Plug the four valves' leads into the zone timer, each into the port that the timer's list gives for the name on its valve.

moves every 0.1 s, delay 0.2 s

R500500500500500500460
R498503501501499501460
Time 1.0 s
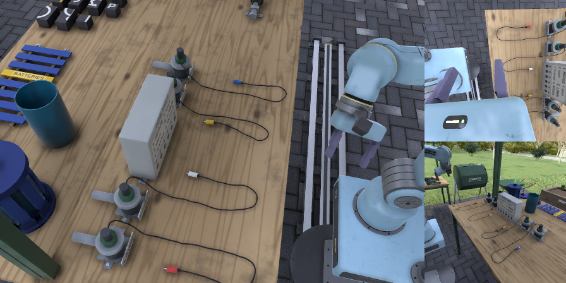C554 R567654349470579446405473512072e662611360

R494507503503498502460
R487514508505496503465
R479522512509493506500
R472529516512490508500
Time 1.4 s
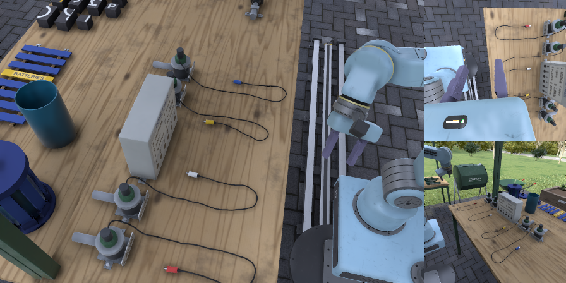C554 R565656350470580448405470509044e661610360

R469533517513488508500
R467535519514488508500
R466536519515488508500
R467535518515487508500
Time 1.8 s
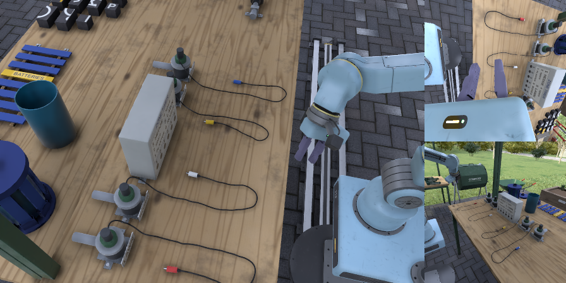C554 R553669357468585457409460488028e649609363

R466536519515487507500
R467535519515487506500
R467535519515487506500
R466535519515487505500
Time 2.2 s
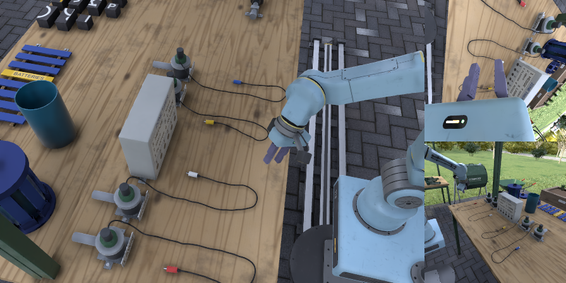C554 R538685365466589470419456462028e631608366

R466535519515487505500
R467535519516486504500
R467534519516487503500
R466535519515487503500
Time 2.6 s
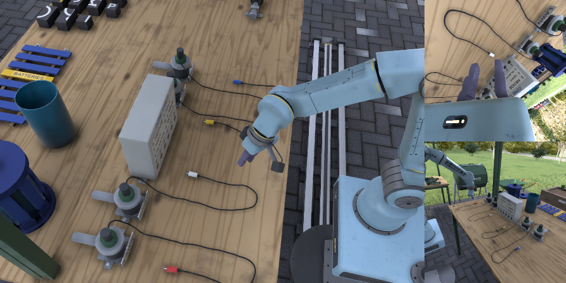C554 R523701373464592483433462436028e613612370

R467535519515486502500
R467535519515486501500
R467535518515487501500
R469536518514489501500
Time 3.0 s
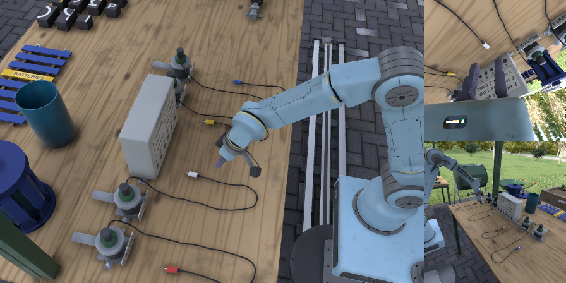C554 R508716381463593496450477417028e594619372

R471539516512490500500
R474539514509492500500
R478536513507494500500
R484528510505497500500
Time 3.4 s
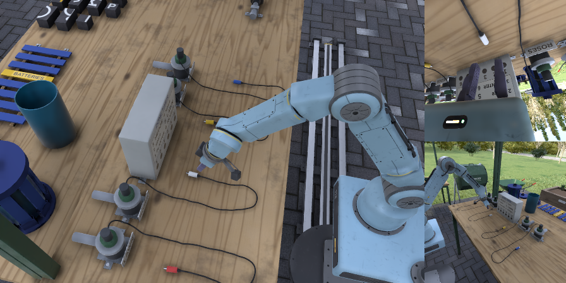C554 R495732388462592508465494406028e576630372

R489518506503498500500
R494509502
hold
R500500500
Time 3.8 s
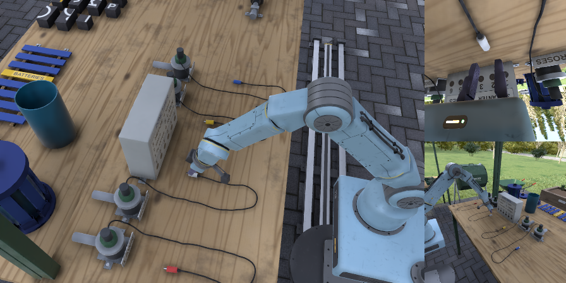C554 R489743392462592511470500404028e566640373

hold
hold
R502504501500499500500
R504509502501498500500
R505516504501498500500
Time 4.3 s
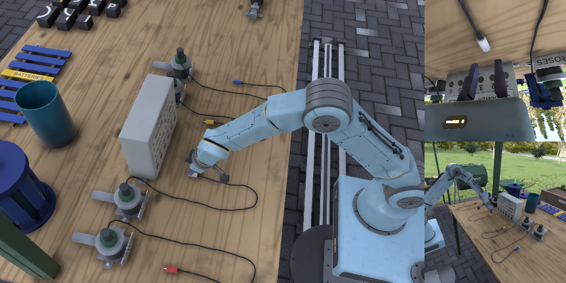C554 R488744392462592511471500404028e565641373

R505523503500498500500
R504523503
R502517503
R501509501
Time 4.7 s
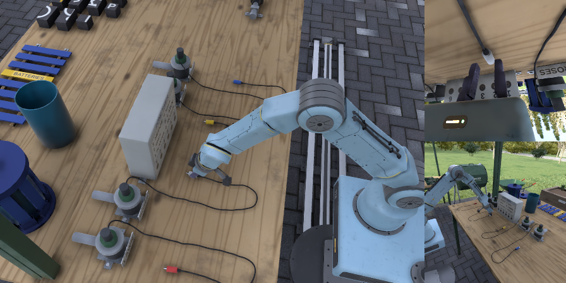C554 R490752393462592511473500404028e563643375

R500504501
hold
hold
R500500500500500500472
